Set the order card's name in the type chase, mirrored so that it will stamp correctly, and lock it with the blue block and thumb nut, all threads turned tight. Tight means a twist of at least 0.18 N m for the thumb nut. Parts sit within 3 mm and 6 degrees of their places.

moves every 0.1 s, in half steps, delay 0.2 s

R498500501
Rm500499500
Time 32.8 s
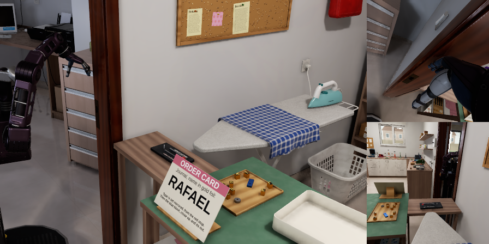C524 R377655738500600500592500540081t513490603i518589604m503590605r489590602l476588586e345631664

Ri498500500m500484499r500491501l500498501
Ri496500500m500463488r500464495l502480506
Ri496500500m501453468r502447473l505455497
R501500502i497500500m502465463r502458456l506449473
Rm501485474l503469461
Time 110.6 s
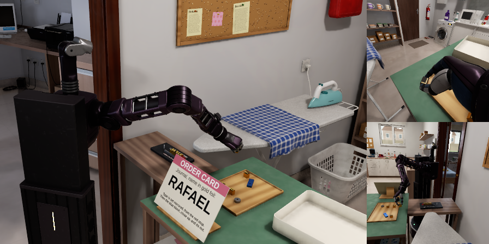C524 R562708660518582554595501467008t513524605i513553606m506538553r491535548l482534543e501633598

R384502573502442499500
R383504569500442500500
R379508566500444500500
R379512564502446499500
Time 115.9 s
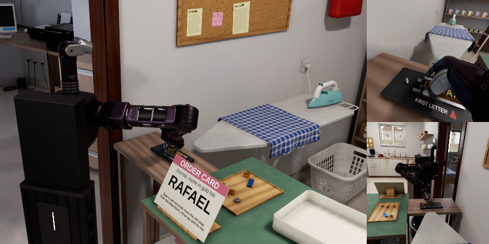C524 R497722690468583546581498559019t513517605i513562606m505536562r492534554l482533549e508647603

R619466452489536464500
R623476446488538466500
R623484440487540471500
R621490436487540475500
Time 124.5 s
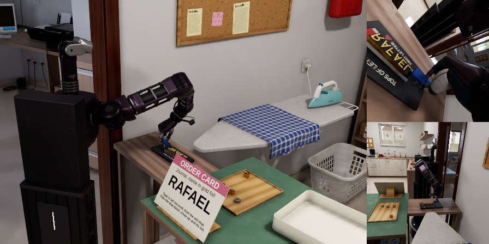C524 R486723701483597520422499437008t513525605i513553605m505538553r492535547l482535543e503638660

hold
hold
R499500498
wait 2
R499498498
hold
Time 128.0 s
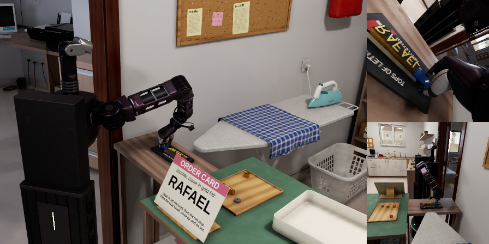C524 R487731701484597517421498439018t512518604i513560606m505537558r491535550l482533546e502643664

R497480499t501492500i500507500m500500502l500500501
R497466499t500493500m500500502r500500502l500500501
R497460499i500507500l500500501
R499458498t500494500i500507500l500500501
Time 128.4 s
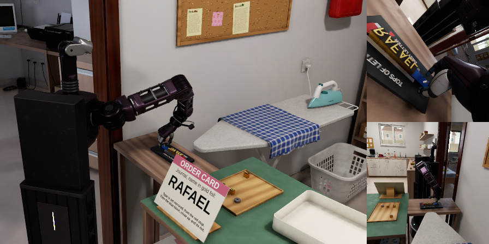C524 R486728701484597517421498438026t513513605i513565606m505537561r491535553l482533547e502640663

R499466498l500500501
R498480501r500499501
Rl501500501
R498498501
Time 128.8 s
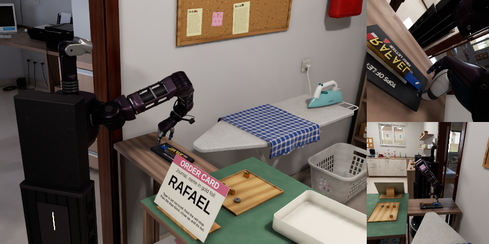C524 R487721700484597517421498439035t513507605i513572606m505537562r491534555l481533549e502637660

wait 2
Rt500499500i500502500m500500502
Rt500495500i502507500m499501513
Rt500489500i505512500m499516533
Rt500485499i505512499m499536539l500499501
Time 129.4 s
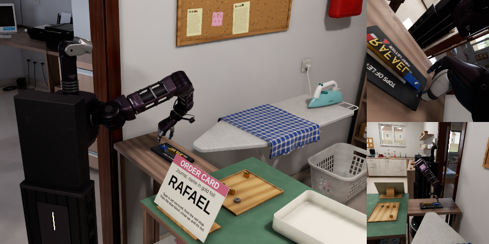C524 R487721701484597517421498438036t513506605i513573606m505537563r491534556l482533549e502637661

Rt500488498i505510498m501545527
Rm501537510
Rm501521501
Rt500499500
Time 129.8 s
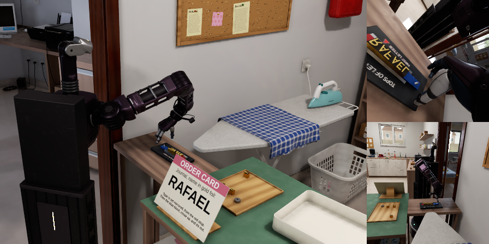C524 R487721701484597517421498438078t513491604i519588605m505575605r491534556l482533550e502637661

hold
hold
hold
hold
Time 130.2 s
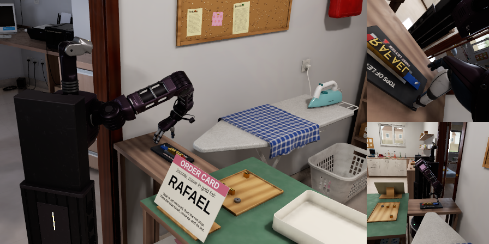C524 R487721701484597517421498438081t513489603i520589604m505589605r491534556l482532550e502637661

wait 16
R503486490498508501500t500513501i500487501m500491500
R510476481496520501500t500516501i500485501m500488500
R520470467493536505500t500514500i500487500m500488500
R527472458490550508500t500511500i500489500m500488500
R534476449488560509500i500493500m500488500
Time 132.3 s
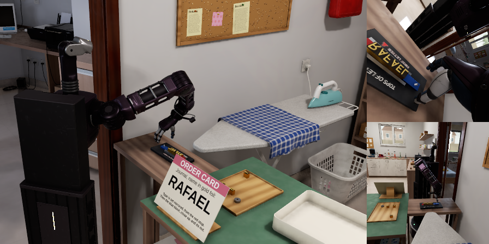C524 R488719699485598516416496445063t513503605i519576605m505580605r491534556l482532550e504635655

R537482446488564507500t500507500i500495500m500490500
R538486441488566507500i500496500m500495500
R539488443488568509500i500498500m500499500e507494410
R537490444488568509500t500508499i500495500m500497499r500500498l501501499
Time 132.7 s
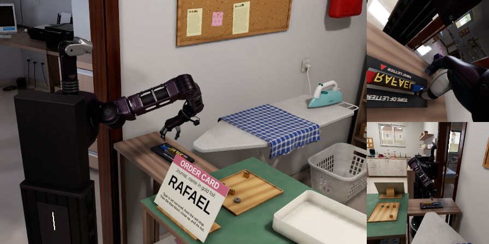C524 R495714689486598515402489483043t513512605i519568605m505566605r491534556l482532550e508634636

R539492443488568507500t500502500i500499500m500498500r501500500l501500500
R539492443488566507500t500508499i500495499m500495499r500500499l500500499
R539494443488566507500t500497500i500501500m500501500r500500501l500500501
R539496443489566504500
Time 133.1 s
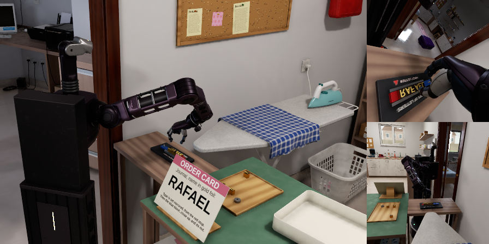C524 R503713678487598514406484530034t513517604i519564605m505564605r492534555l482533550e507630622

R540496440489568504500t500495501
R541496442489568504500
R539498443489568504500
R539498445489566504500
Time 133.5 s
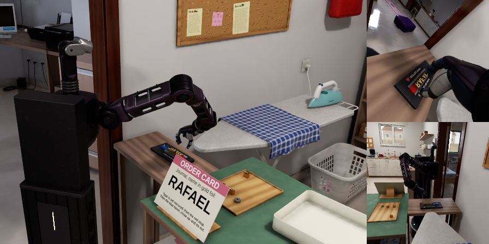C524 R512712666489599512430484570038t513514604i519565605m505565605r492534556l482533550e502624613

R539498443491568503500
R539498443491568503500
R539500443491568503500
R539502445491568503500
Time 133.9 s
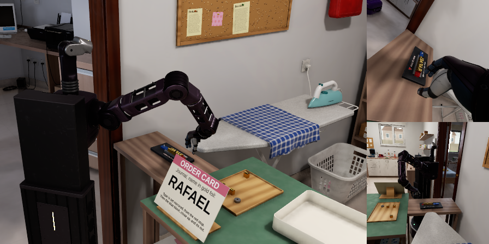C524 R520711655491599510469488594038t513514605i519565605m505565605r492534556l482533550e497620606

R539502445492568503500
R539502445492568503500
R539502445492568501500
R539502445492568501500
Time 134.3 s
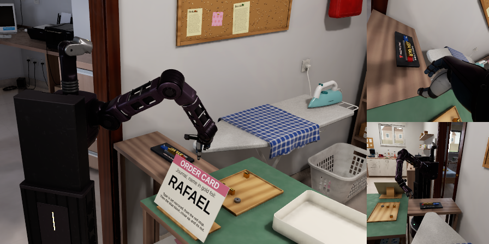C524 R528712644492599508515493599038t513514605i519565605m505565605r492534556l482533550e493617600

R539504445492570501500
R537504446492568501500
R539506445492568501500
R537506446494568500500
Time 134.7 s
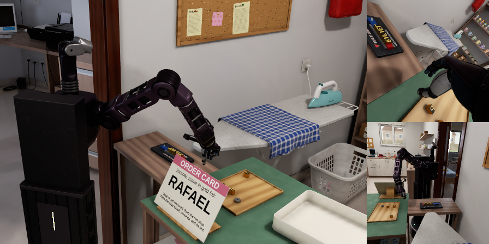C524 R536713633494600507559498581038t513514605i519565605m505565605r492534556l482533550e489617594

R539508445494570500500
R539508445494568500500
R540508447493568498500
R541510449495568498500
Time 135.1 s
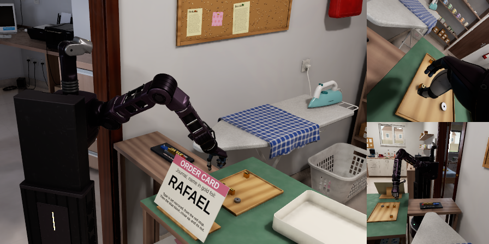C524 R544714621495600505589502545038t513514605i519565605m505565605r492534556l482533550e487621586

R540512447495570498500
R540516447495568498500
R543518448495568498500
R541522451495566498500
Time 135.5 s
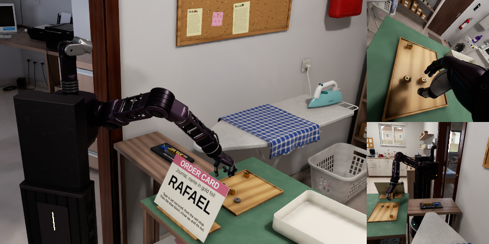C524 R552717610497600503600503500038t513514605i519565605m505565605r492534556l482533550e487630579

R540524451495564498500
R533530458494556496500
R528534466497546497500
R518538480497528497500
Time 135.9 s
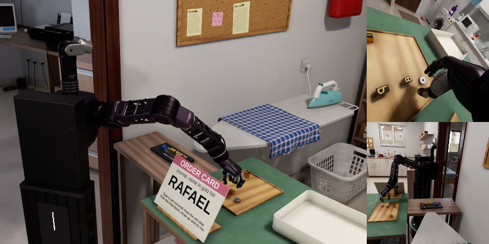C524 R560722600499600502590502457038t513514605i519565605m505565605r492534556l482533550e493636582

R509538490497516499500
R503526497
R501510502
hold
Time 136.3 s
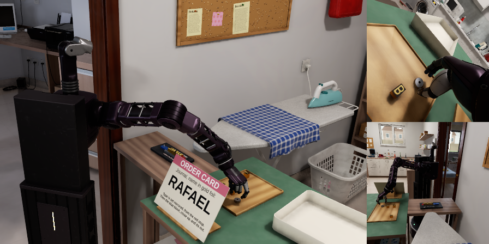C524 R563729595500600500581500441038t513514605i519565605m505565605r492534556l482533550e498642586

hold
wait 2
R498500505
hold
hold
